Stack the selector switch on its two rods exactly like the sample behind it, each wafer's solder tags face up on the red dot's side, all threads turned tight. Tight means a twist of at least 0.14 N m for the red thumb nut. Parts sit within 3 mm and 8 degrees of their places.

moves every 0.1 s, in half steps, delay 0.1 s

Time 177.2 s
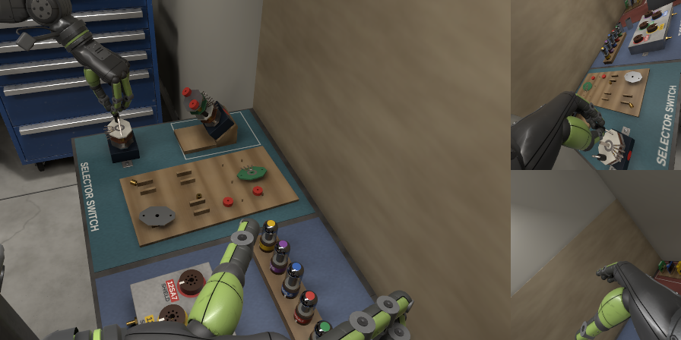C543 R517560291555514582583495445096t515488623i521606624m504606625r487607622l472604602e465607210 L435633433504600496405506531002t515462624i524447625m506444625r490457556l478459551e336590440

L502500499
hold
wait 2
L501500497503500498500
L500502496504500495500
L501504497
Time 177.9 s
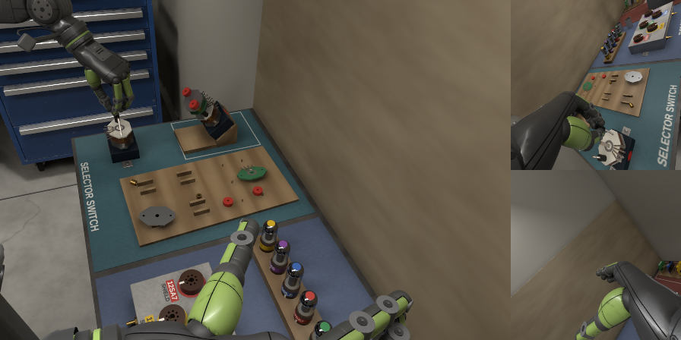C543 R517560291555514582583495445096t515488623i521606624m504606625r487607622l472604602e465607210 L436633432505600497405506531002t515462624i524447625m506444625r490457556l478459551e336590440

L503506501502500499500
L505504501
L503504501
L500504500
L499504498
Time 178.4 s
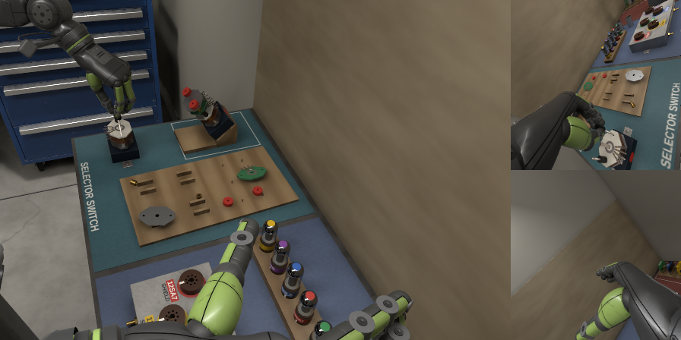C543 R517560291555514582583495445096t515488623i521606624m504606625r487607622l472604602e465607210 L436635433506600498405507531002t515462624i524447625m506444625r490457556l478459551e336590440

L499502498
L499502498
L499502498
hold
hold
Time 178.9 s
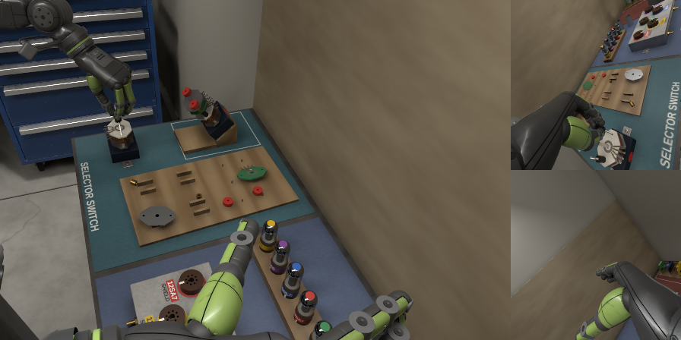C543 R517560291555514582583495445096t515488623i521606624m504606625r487607622l472604602e465607210 L436636432506600498405507531002t515462624i524447625m506444625r490457556l478459551e336590440

L500498500
L500500500t498491497i499503499m500508496
L500510500
L497522499
L497528499
L500528500500498500500
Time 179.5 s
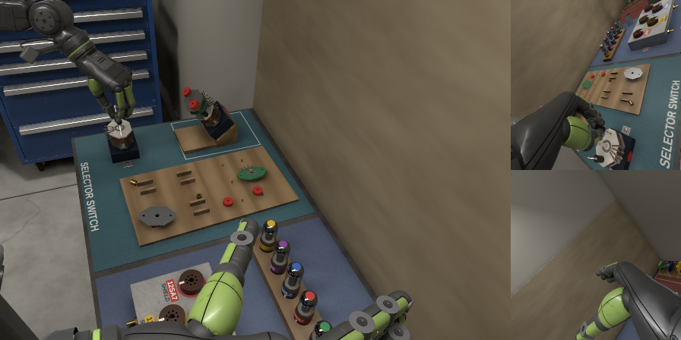C543 R517560291555514582583495445096t515488623i521606624m504606625r487607622l472604602e465607210 L436639432507600498405507531002t514462624i524447625m507443625r490457556l478459551e336590440

L498528501
L497526499
L500516500
L500510500
hold
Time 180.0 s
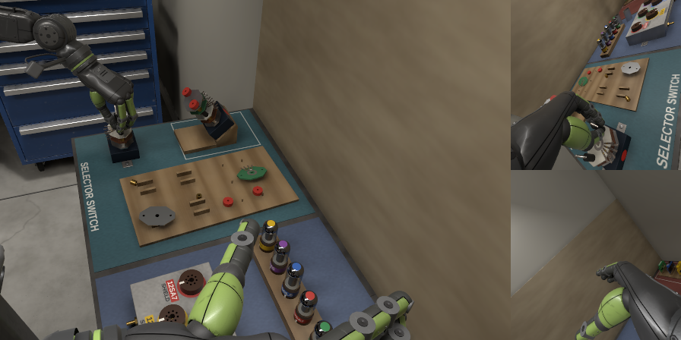C543 R517560291555514582583495445096t515488623i521606624m504606625r487607622l472604602e465607210 L436645432506600498405507530002t514462624i524447625m507443625r490457556l478459551e336590441

L497502499
Lt500491497
hold
hold
hold
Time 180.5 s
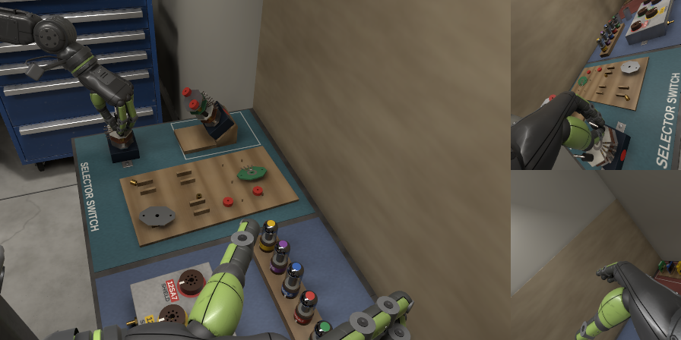C543 R517560291555514582583495445096t515488623i521606624m504606625r487607622l472604602e465607210 L436646432507600498405507530003t515463624i524446625m506443625r490457556l478459551e336589441

hold
Lt500495499i499502500m499504498
Lt500501500i500501500m500501500
Lt500502500i500498500m500498500
Lt500504500i500496500m501496500
Lt500507500i501491500m500494499r500501502l500501501
L500498500t500505500i500491499m500494499r501503503l501502505
Li500494500m500497500r500502506
Li499498500r500501504
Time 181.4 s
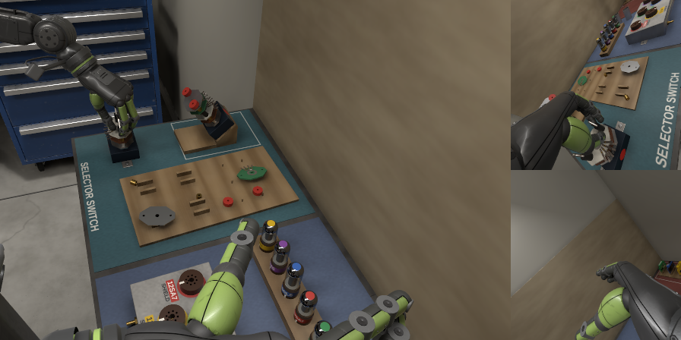C543 R517560291555514582583495445096t515488623i521606624m504606625r487607622l472604602e465607210 L436646433506600498405507530018t514469624i524437625m507436625r490459558l478460554e336589441

L500488500m500501500l500500502
L500468500r500500502l500500502
L499446498
L499428498r500500502l500500502
L499432498r500500502
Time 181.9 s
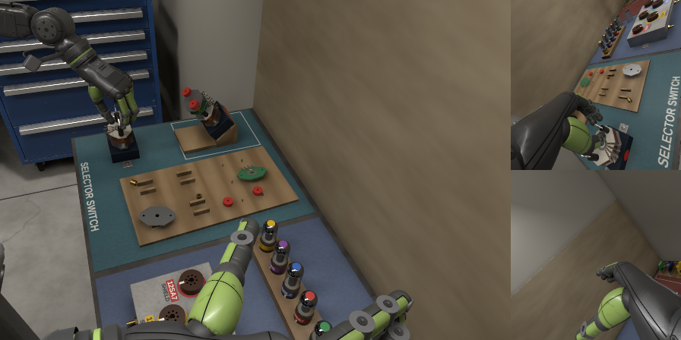C543 R517560291555514582583495445096t515488623i521606624m504606625r487607622l472604602e465607210 L436638433507600498405507530019t515470624i524436625m507436625r490460563l478461557e336589440

L502458499r500500502l501500502
L502490499r500500502
Re500502500 L500518500e500508500
L499526498
L500514500
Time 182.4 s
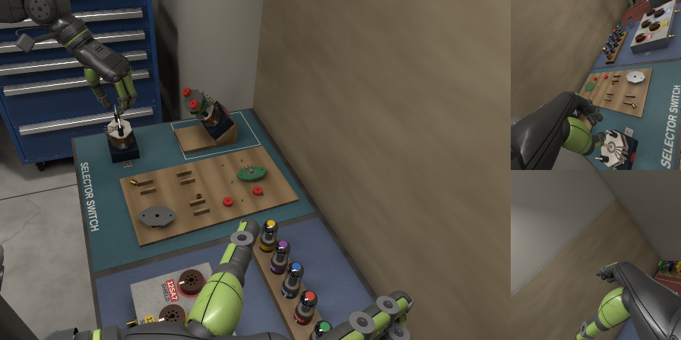C543 R517560291555514582583495445096t515488623i521606624m504606625r487607622l472604602e465607210 L436634433506600498405507530019t515470624i524436625m507436625r490460566l479461560e336590440

hold
hold
hold
Lt500501501i500498501m500501500
Lt500510502i499488503m499507496
Lt500525502i497473502m498518477
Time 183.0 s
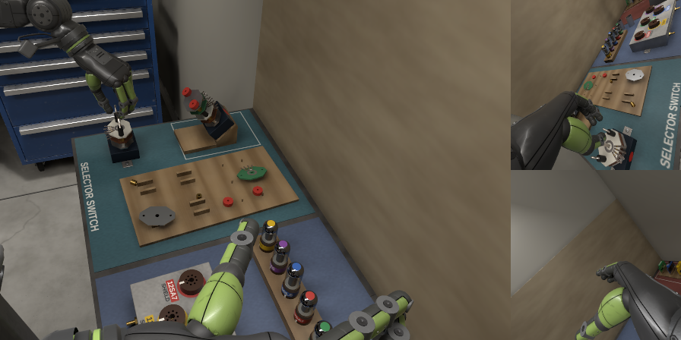C543 R517560291555514582583495445096t515488623i521606624m504606625r487607622l472604602e465607210 L436635433506600498405507530022t514472625i523432627m506439624r490460566l479461560e336590440

L499498498t500535499i496467499m499519461
Lt501532497i494472496m500510459
Lm501502478
Li496494498m501499489
hold
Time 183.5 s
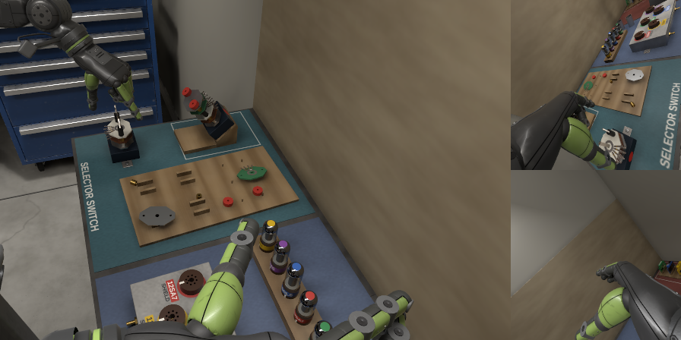C543 R517560291555514582583495445096t515488623i521606624m504606625r487607622l472604602e465607210 L436635433506600498405507530071t515512623i516395624m506457577r490460566l479461560e336590440

hold
L515490498t500484501i500511501
L536484494502500496500i500512501
L568488489513500487500t500486500i500514500
L595496483523498477500t499488500i499512500
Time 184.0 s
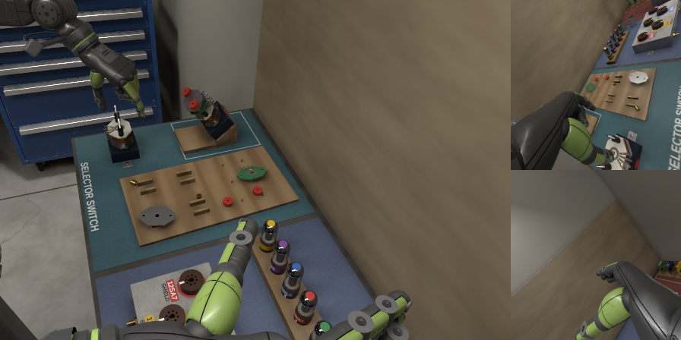C543 R517560291555514582583495445096t515488623i521606624m504606625r487607622l472604602e465607210 L444633432510599502405509530049t516496624i515408625m506456575r490460566l479461560e342590443

L612504477526498473500t500492500i500512500
L619512477523500472500t500493500i500506500
L623516479513500478500t500498500
L621520480502500487500t500494500i500505500m500500498r500500499l500500499
L622526482492500495500t500499500i500502500m500500499r500501500l500500499e623502510
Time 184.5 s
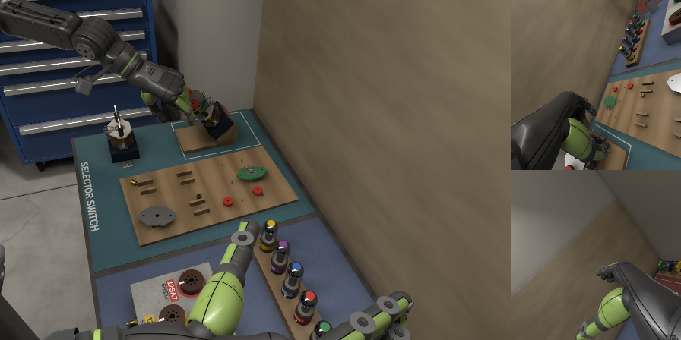C543 R517560291555514582583495445096t515488623i521606624m504606625r487607622l472604602e465607210 L476636427529594516408523532034t515487624i515420625m506456574r490460566l479461559e368590450

L620532486485502502500t500495500i500507500m500500499r500500499e625504497
L611534491472504515500t500502500i500498500m500500501r500500501l500500501e624524486
L600538496461504524500l500500501e620548474
L590544495458504523500
L577552493465504519500t500501500i500499500
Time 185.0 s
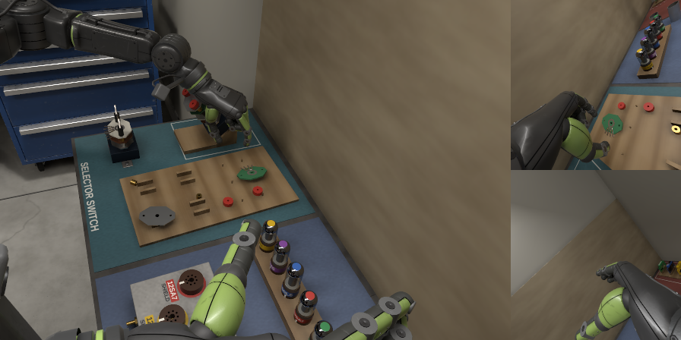C543 R517560291555514582583495445096t515488623i521606624m504606625r487607622l472604602e465607210 L505647424515598489406517529033t515486624i515420625m506456574r490460566l479461560e401598446

L557552494477502512500
L530544496
L509528499
hold
L498500501
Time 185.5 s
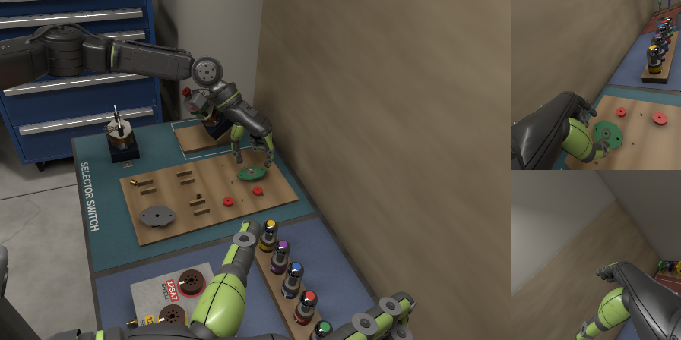C543 R517560291555514582583495445096t515488623i521606624m504606625r487607622l472604602e465607210 L513656423509597479405515529034t515487624i515420625m506456574r490460566l478461560e412605440

hold
hold
L495510503499500498500
L493520504
L495522503499500498500
